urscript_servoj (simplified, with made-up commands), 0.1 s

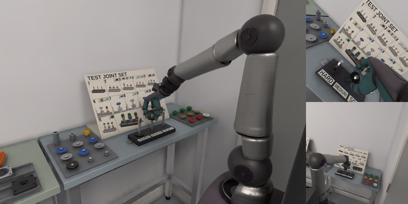R joints 0 5 -19 110 25 31 -36, 506 -92 78, 0 0 -100, 100 0 0, 33, tips 15 23 124, 24 70 125, 6 71 125, -10 42 56, -22 42 51. Torso joints 487. Base. Camera -28 547 428, 61 -73 -32, -76 -64 3
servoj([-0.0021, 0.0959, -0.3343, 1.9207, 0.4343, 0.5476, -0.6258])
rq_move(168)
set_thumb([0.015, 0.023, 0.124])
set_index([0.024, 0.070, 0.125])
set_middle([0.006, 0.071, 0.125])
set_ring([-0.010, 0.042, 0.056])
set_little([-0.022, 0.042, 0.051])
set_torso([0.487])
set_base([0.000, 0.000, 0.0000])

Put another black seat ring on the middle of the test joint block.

servoj([0.0299, 0.1444, -0.3077, 1.9763, 0.5464, 0.4601, -0.7437])
rq_move(206)
set_thumb([0.016, 0.034, 0.122])
set_index([0.024, 0.065, 0.124])
set_middle([0.006, 0.065, 0.124])
set_ring([-0.011, 0.042, 0.057])
set_little([-0.022, 0.042, 0.050])
